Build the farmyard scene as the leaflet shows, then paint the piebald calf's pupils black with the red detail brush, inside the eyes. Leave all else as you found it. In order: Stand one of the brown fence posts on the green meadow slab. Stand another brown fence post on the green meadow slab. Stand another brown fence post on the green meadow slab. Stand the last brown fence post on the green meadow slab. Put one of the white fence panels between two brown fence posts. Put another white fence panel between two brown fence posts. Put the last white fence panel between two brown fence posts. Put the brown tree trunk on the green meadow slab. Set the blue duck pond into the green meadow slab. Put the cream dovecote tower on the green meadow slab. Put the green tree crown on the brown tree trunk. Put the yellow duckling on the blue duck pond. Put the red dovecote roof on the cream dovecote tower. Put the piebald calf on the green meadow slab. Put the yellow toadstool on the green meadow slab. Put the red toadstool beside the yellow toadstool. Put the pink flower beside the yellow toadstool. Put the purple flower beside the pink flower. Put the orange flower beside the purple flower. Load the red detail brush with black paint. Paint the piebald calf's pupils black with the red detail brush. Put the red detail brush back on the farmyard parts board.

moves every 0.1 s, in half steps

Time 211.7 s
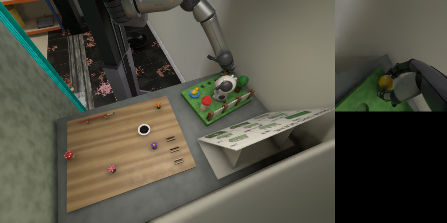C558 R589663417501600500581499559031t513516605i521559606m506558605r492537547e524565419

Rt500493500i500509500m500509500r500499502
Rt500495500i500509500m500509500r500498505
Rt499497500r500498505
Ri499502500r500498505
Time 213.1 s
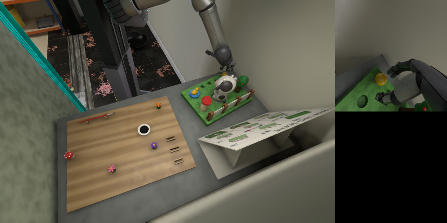C558 R582653413501600500586499551046t513510605i520568606m506569605r492534555e522555419

R390468436499542502500e465418479
R385476430499544502500e466430485
R385478430499546502500e469442495
R385476430499546502500e472452497
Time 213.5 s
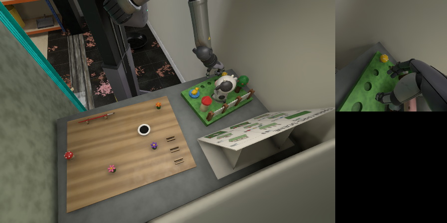C558 R563649401501600500596499527046t513510605i520568606m506569605r492534555e516541416

R385476430500546503500e474458495
R385476430502544501500
R385478430500544500500
R385480430499544502500
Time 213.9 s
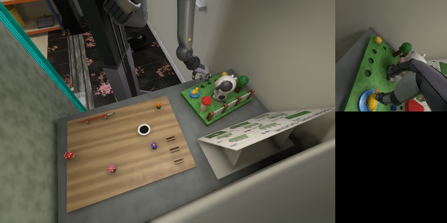C558 R542645388501600500600499500046t513510605i520568606m506569605r492534555e511535414

R385484430499546502500
R385488430499546502500
R385490430500546500500
R385494430500544500500e487500450
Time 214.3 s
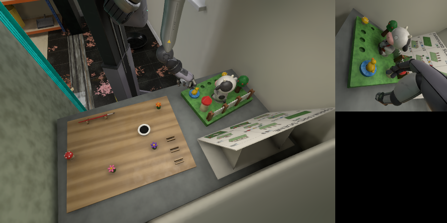C558 R522643376501600500596499472046t513510605i520568606m506569605r492534555e508532408

R385496430499544502500
R385498430499544502500
R385498430499546502500
R385500430499546502500
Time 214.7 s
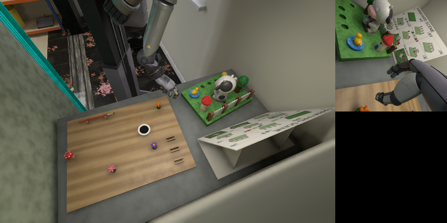C558 R502643363501600500585499447046t513510605i520568606m506569605r492534555e504533397

R385500430499546502500
R385500430500544500500
R385498430500544500500
R385498430500546500500
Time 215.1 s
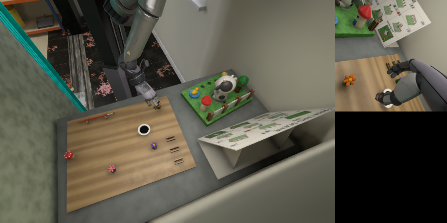C558 R484643352501600500570499429046t513510605i520568606m506569605r492534555e498536384

R385498430499546502500
R385500430500546503500
R385500430499544502500
R385502430499546502500
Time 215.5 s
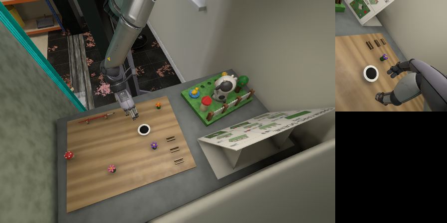C558 R462643338500600500545500411046t513510605i520568606m506569605r492534555e489539374

R385506430499546502500
R385508430499546502500
R386510428499544502500
R386512428499544502500
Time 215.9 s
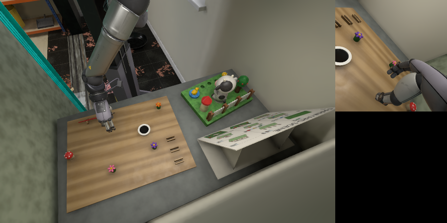C558 R441645325500600500519500402046t513510605i520568606m506569605r492534555e480544365

R387512431499546502500
R387514431499546502500
R388514429499546502500
R388514429499544502500
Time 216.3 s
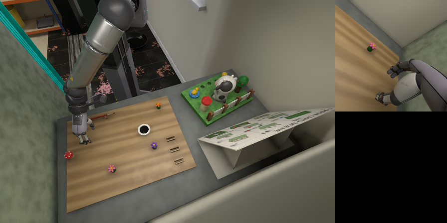C558 R421648313500600500491500400046t513510605i520568606m506569605r492534555e469550359

R388514429499546502500
R390516431499544502500
R400526436497540500500
R415536444497534500500
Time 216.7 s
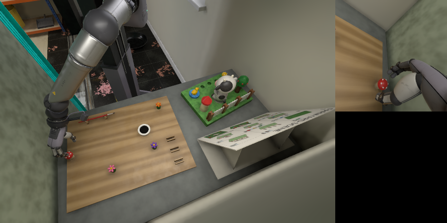C558 R402652301500600501466500406046t513510605i520568606m506569605r492534555e457559354

R446530465497522500500
R476516482499512502500
hold
hold
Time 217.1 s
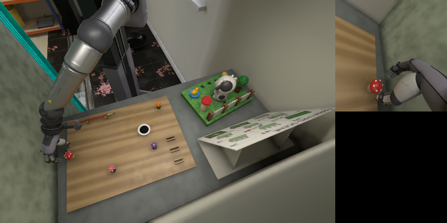C558 R397655298500600500459500409046t513510605i520568606m506569605r492534555e452564353

hold
R502498501
hold
hold
R503498502
hold
R503498502
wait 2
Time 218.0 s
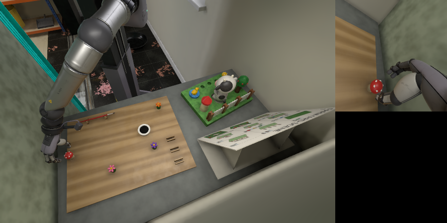C558 R397655297499600500459500409046t513510605i520568606m506569605r492534555e452564353

R502524504
R504546505
R504552505
R502538504
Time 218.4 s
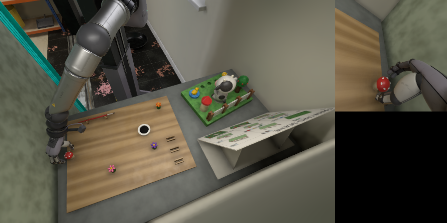C558 R398661298500600500459500409046t513510605i520568606m506569605r492534555e449567353

R503520502498500499500
hold
hold
Rt500504500i500496500m500496500
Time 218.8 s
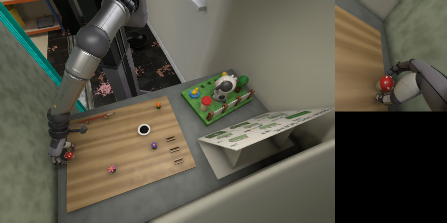C558 R398664298500600500459500409046t513510605i520568606m506569605r492534555e448569353

Rt500505500m500495500
Rt500505500i500495500m500495500
R500498503t500504500i500494500m500495500
Rt500504500i500493499m500495500
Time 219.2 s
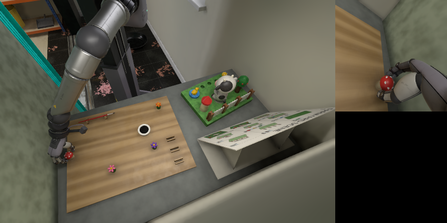C558 R398664298500600500459500409034t513515605i520561606m506562605r492534555e448569353

Rt500504500i500493499m500495500
Rt500505500i500494500m500495500
Rt500500499i501500500m500495500
Rt500502500i500499500m500499500
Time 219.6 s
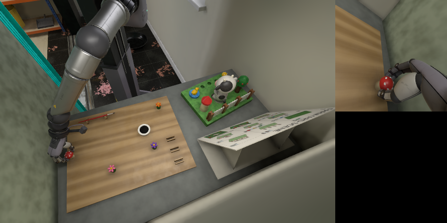C558 R398664298500600500459500409028t513517605i520557606m506558606r492534555e448569353

Rt500507499i499497499m500498499
Rt501512498i499495499m500496498r500500498
Rt501513497i499494498m499494497
R502496501r500500497
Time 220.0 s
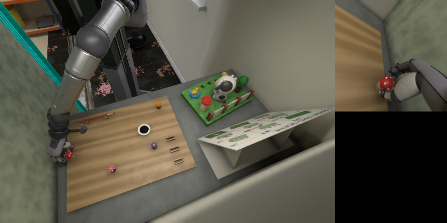C558 R398664298500600500459500409026t513518604i520557605m505557605r492534554e448569353

R502490501t501512497i499493498
R502478501r500500498
R502456501m500494499r500500498
R503438502
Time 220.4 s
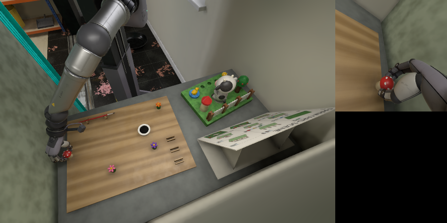C558 R398659298500600499459500409026t513518604i520557605m505557605r492534551e450567353

R503448502r500500498
hold
R500490503t500512498r500501498
hold
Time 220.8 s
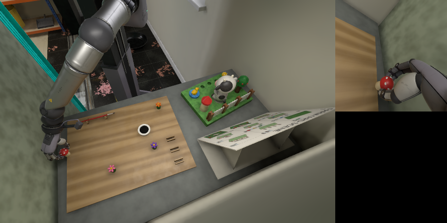C558 R398654298500600500459500409026t512518604i520557605m505557606r492534549e453564353

hold
Rr500501499
R516480505500496500500
R540448510500488500500
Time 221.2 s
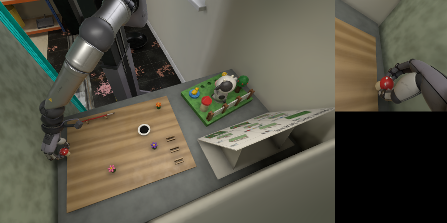C558 R399653298500600500461500408026t512518605i520556605m505557606r492535548e453563353

R569422514500480500500
R595416520500472500500
R612422523500468500500
R618428525500464500500e572428541
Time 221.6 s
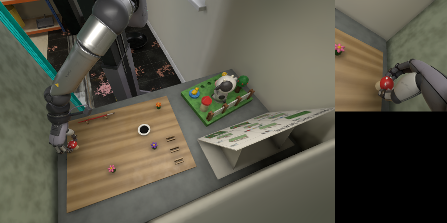C558 R415639301500600499476499403026t512518605i520556605m505557606r492536548e465552357

R621430525500464500500
R620430527500464500500
R620430527501464498500
R620430527501462498500
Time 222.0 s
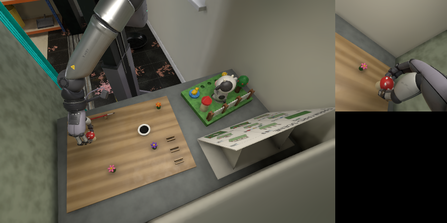C558 R433629304500600499495499400026t512518605i520556605m505557606r492536548e478540366

R621430525501462498500
R621430525500464500500
R621434528500464500500
R622440533500464500500
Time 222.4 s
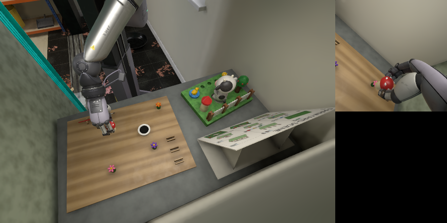C558 R457615309500600499520499402026t512518605i520556605m505557606r492536548e487532378

R626450539500462500500
R627460544500462500500
R627474550501462498500
R627484554501464498500
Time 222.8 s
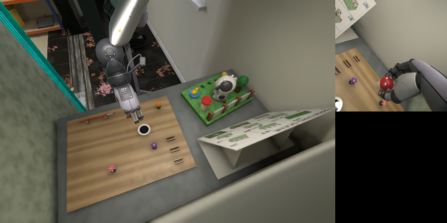C558 R479609316501600499542499409026t512518605i520556605m505557606r492536548e495527392

R626492559500464500500
R625496560498464499500
R624498565498464499500
R622498568500464500500
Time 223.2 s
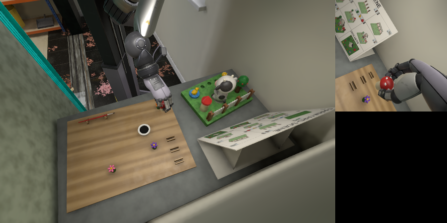C558 R501609326501600498560498420026t512518605i520556605m505557606r492536548e501526403

R618498575500464500500
R615498580500464500500
R611498585498464499500
R606498589498464499500
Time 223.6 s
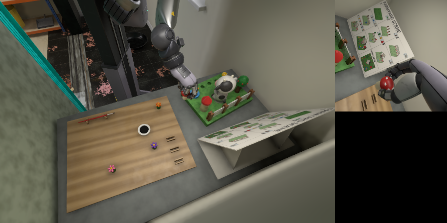C558 R520609338501600498574498433026t512518605i520556605m505557606r492536548e505527416

R604498592500464500500e500496560
R604500592500464500500e482480541
R604498592500466500500e466468519
R605498593501466498500e460464503
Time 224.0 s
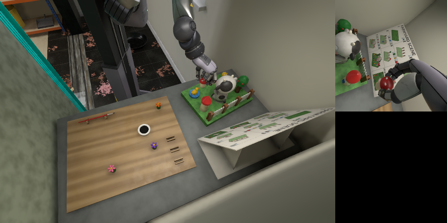C558 R540609356501600498588499453026t512518605i520556605m505557606r492536548e503525424

R605496593500464500500e470472497
R605496593498464499500e480484493
R605498593498464499500e498498499
R605500593501464498500e506506495
